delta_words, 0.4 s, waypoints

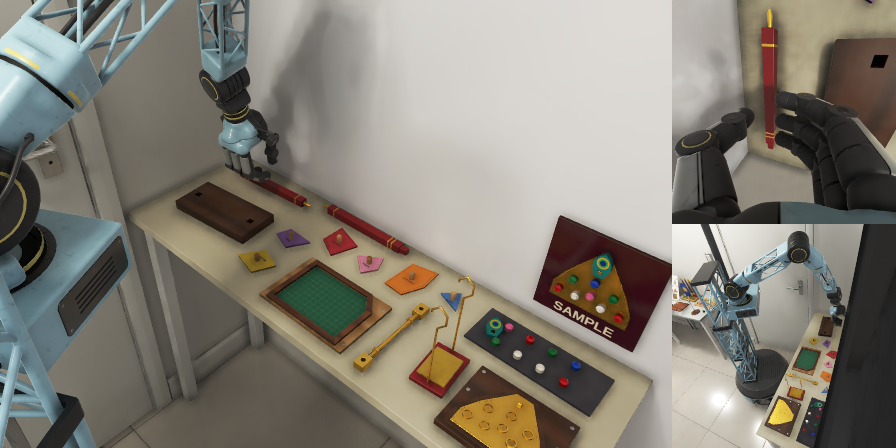R -185 790 1233, 17 96 20, -61 26 -74, 28, tips 0 -53 176, 30 -2 169, 0 -2 169, -30 -2 169. Camera 1635, 1 61 79, 100 -1 0

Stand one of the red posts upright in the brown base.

R down 28 tipaway 0 close 1t500499500i500500500m500500500r500500500
